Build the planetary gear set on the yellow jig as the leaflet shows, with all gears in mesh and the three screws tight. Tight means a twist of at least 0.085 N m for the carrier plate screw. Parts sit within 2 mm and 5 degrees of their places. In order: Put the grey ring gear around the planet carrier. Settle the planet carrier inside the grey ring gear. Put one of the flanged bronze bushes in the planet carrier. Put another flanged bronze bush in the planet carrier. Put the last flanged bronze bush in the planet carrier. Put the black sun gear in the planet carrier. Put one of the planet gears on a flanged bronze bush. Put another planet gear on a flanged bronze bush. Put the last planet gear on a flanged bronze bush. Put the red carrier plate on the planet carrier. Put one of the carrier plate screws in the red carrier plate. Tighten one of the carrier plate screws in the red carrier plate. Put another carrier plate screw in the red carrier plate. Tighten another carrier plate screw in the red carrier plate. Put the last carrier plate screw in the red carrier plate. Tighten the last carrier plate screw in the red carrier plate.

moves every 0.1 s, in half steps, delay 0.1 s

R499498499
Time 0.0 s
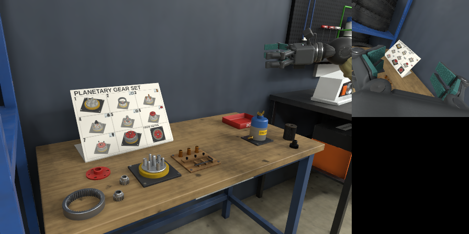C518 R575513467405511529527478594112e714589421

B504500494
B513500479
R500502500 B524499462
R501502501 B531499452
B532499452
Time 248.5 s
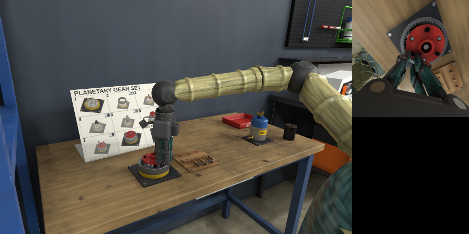C518 R488602437499600500536500593009e607531459

R489498486500598500500e485468484
R486498489499600501500e482464481
R483498491499602501500e483464480
R482498493501604501500e480464480
R480498497501604501500e479464479
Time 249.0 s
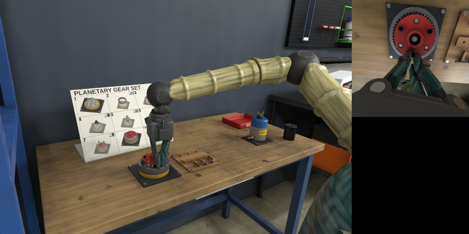C518 R484602434500600500597500524009e602522455

R483496500500588500510e483466480
R497496500500514500505e499494496
R510498499501438501500
R518500502501402501500e524534522
R518500504500396500500e524540524
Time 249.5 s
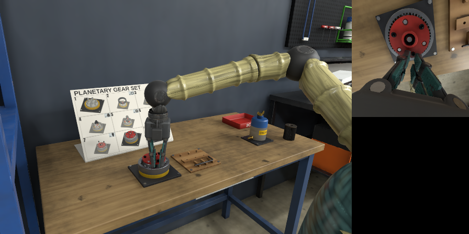C518 R484601434499600500599501510014e600519452

R517502506501398499500e521538521
R514502509501400499500e518536519
R513500513500400500500e517534517
R510500516500400500500e513534516
R505500514500414500486e510528513
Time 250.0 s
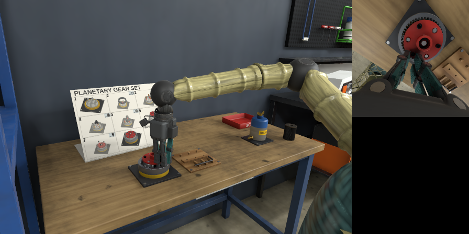C518 R488601437499600500539500592014e606530459

R500500503500486500500e500508503
R494500489500560500500
R490498484500594500500e487466484
R489498486500600500500e483466483
R486498489500602500500e483466483
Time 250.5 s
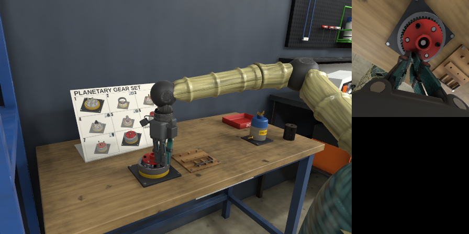C518 R487602436499600500567500574009e605528458

R485498490500602500500e480464480
R482498493499602501500e479462479
R480498497499604501500e479462479
R483498500501590501510e482468481
R497498500501516501505e499494496
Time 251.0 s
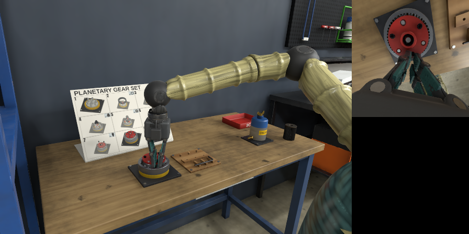C518 R482602434500600500599500486009e600518453

R510498499500436500500
R518498502500402500500e522536523
R518500504500396500500e524542524
R518502507500396500500e524538522
R514502509500398500500e518536519
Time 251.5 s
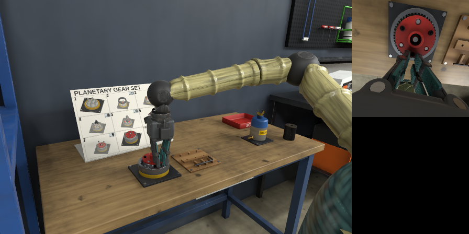C518 R486601435499600500588501548014e603523455

R511498511501400499500e517534517
R508500514501402499500e513534516
R505500514500416500486e510528513
R501500501500486500500e503506503
R496500487500560500500
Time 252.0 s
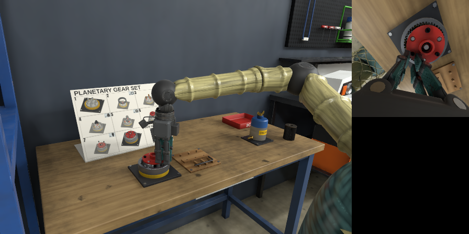C518 R488601438499600500524500597014e607532460

R490500481500592500500e487466484
R487498484500598500500e485468484
R486498489499600501500e483466483
R483498491499602501500e482464481
R482498496501604501500e480464480
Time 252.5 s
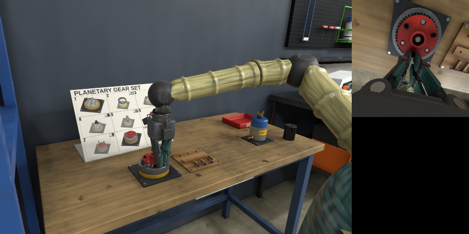C518 R485602435500600500590500543009e603525456

R482498498501604501500e479464479
R484498501501588501510e483468480
R497498500501516501505e499494496
R510498499500438500500
R518500502500402500500e521534521
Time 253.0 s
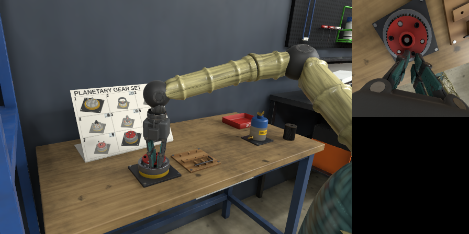C518 R483601434500600500600500491014e599518452

R518500504500396500500e524540524
R517500506500398500500e522538520
R514502509500398500500e518536519
R513500513501400499500e517534517
R510500516501402499500e511532514
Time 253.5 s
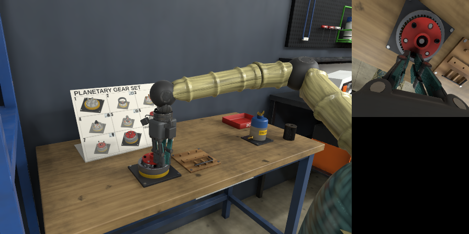C518 R487601436499600500563500578014e605527458

R505500514500416500486e508528511
R500500503500484500500e501504501
R494500489500560500500
R490500484500594500500e486468486
R489500486500600500500e483470486
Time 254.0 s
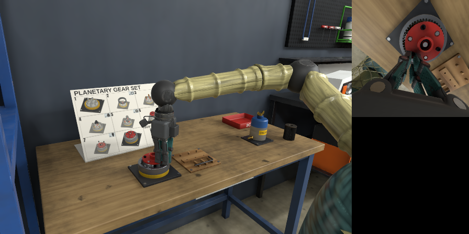C518 R488601437499600500552500585008e606530459

R486500489500602500500e482468484
R483500491500602500500e479466481
R480500494499604501500e480464480
R480500497500604503500e480464477
R484500501501588501510e483470480
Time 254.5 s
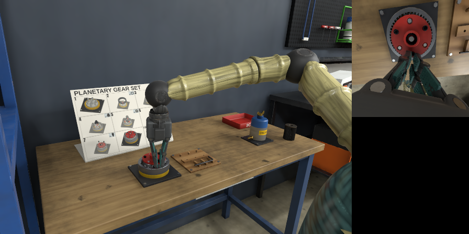C518 R483601434500600500600500495008e600519453

R497500500500516500506e499496499
R511500500500438500500
R518502502501402501500e524534522
R517500503501396501500e525540523
R517498506500398500500e520538520
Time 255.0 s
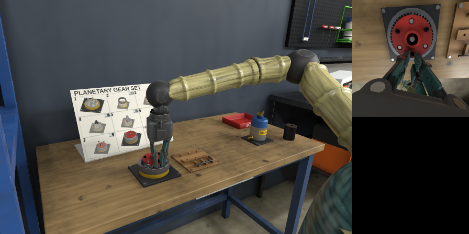C518 R485602435499600501592501539014e603524456

R515500510499398499500e518536519
R513500513501400499500e515534516
R508500514501400499500e511532514
R504500513500416500486e510528513
R500500503500486500500e501502501
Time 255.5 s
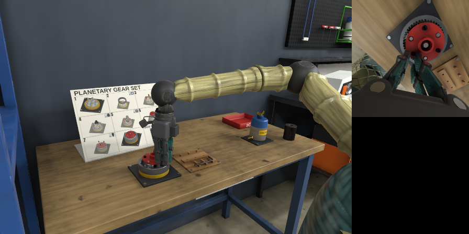C518 R488601438499600500531500595014e606531459

R494500489500560500500e492480491
R490500484500594500500e487470487
R489500486500600500500e485466484
R487500487499600501500e483466483
R485500490499602501500e482466481
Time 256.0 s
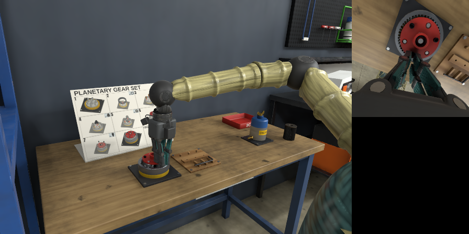C518 R486601435499600501586500552008e603525456

R483500494499596501500e482468481
R486500497500570500500e486478486
R490500498500546500500
R493500498499536501500
R494500500499534501500
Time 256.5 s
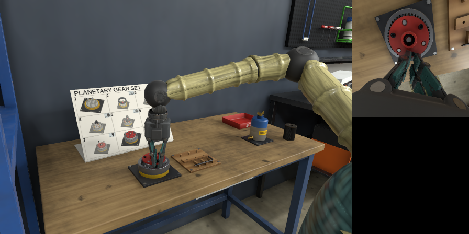C518 R483601434500600500600500496009e600519453

R494500500500534500500
R493500501500534500500e492490494
R494500500500524500500
hold
hold
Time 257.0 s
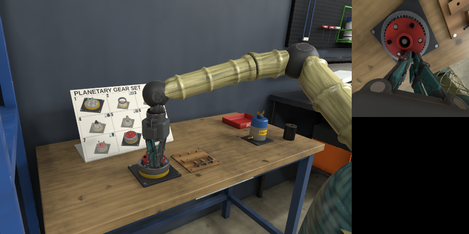C518 R482601434500600500595500469008e598516451

R507500499501456501510
R516500499500412500506e521534521
R520500500500396500500e522544526
R518502504500396500500e522540523
R517500506501398499500e520536520
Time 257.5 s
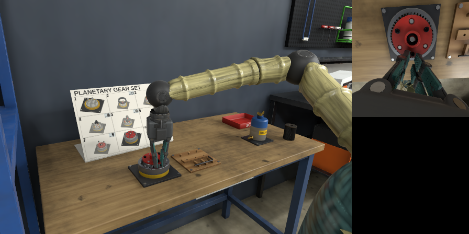C518 R485601435499600500595501530014e602522455

R514500509501400499500e517534517
R510502513500400500500e515534516
R508500514500400500500e513534516
R505500514501414499486e510528513
R500500503500484500500e501504501
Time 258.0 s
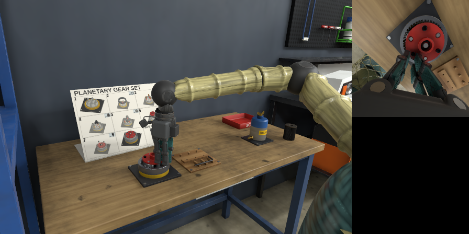C518 R488601438499600500531500595014e606531459

R494500489499558499500
R492498486500590500500e487470487
R490498487500590500500e487474487
R493500493499556501500e492482491
R497500497500520500500e497494497
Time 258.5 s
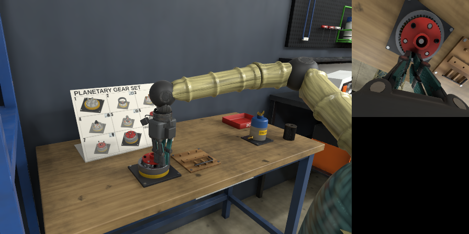C518 R487602435500600500575500567008e605528458

hold
hold
R499500499500508500500
R497500497500518500500
R497500497500522500500
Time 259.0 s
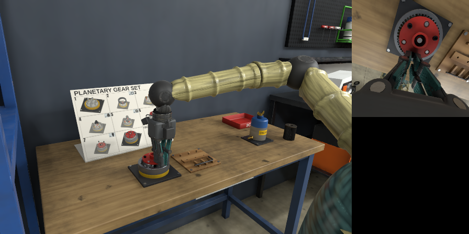C518 R486601435499600500580500560008e604527457

R497500497500522500500
R497500497500524500500
R497500497500524500500
R496500499500524500500e496498499
R496500499500522500500
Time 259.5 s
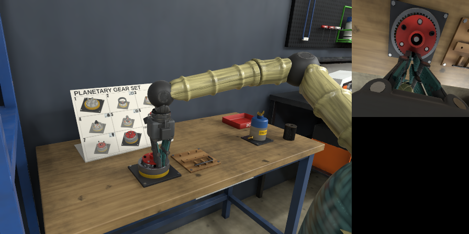C518 R485601435499600500591500542008e603523456

R497500497500514500500
R499500499
hold
hold
R499500499500510500500
R496500499500520500500
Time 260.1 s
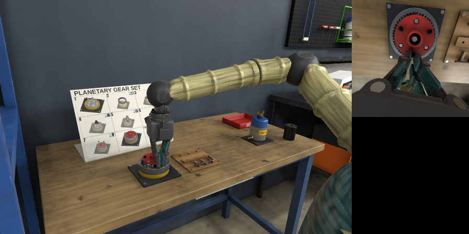C518 R485601434500600500594500533008e602523455

R496500499500524500500
R496500499500524500500
R496500499500524500500
R496500499500524500500e499498499
R496500499499522501500
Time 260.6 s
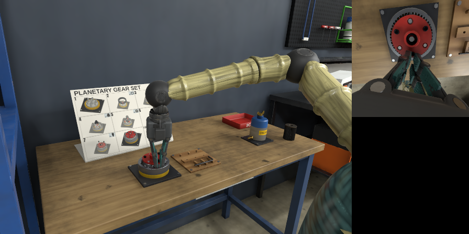C518 R484601434500600500599500514009e601520454

R496500499499520501500
R497500500500514500500
hold
hold
R500500500500500500510
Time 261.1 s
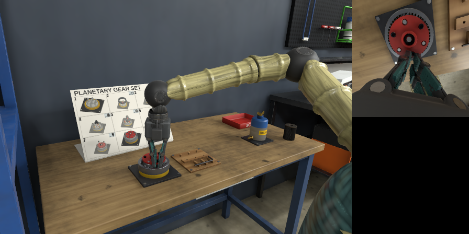C518 R483601434500600500600500499009e600520453

R500500500500500500508
hold
hold
R499496499
R499480499501500501500
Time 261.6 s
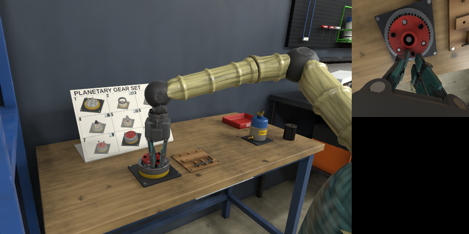C518 R483602434500600500600500499017e600520453

R500460500503502503540
R501436499504506510540e527474490
R503416497508512517540e544468488
R511400492511518526535e564456480
R517398483512522533500e580452476
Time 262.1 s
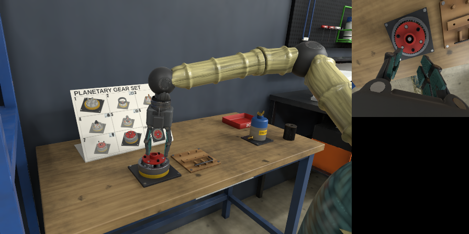C518 R483588434492600504600508494058e606514451

R531418475511520531500e585464478
R543448469508516526500e581478483
R546478467507512521500e574488487
R546494467504510516500e564494491
R536502474501506510500
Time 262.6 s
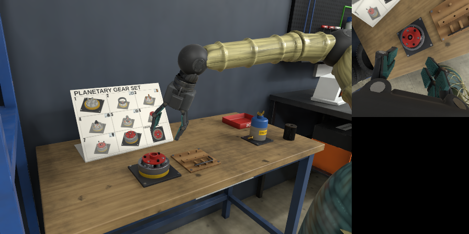C518 R494570426467593518591536480070e631505445

R520506483500502506500
R510508490500502503500
R506506494
hold
hold
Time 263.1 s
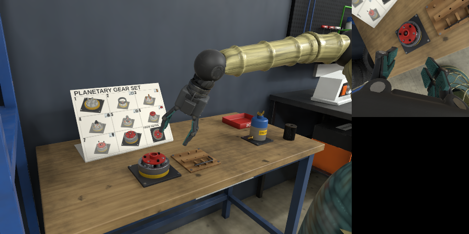C518 R499571423463591519588541477070e635505444

hold
hold
hold
hold
hold
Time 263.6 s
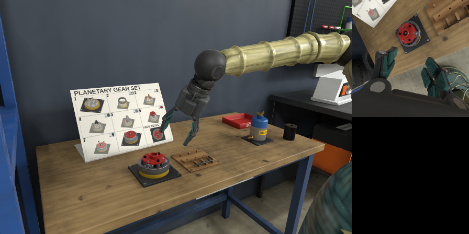C518 R499571423463591519589540477070e635505444

hold
hold
hold
hold
hold
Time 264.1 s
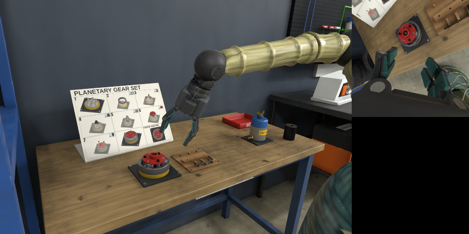C518 R499571423463591519589540477070e635505444

done
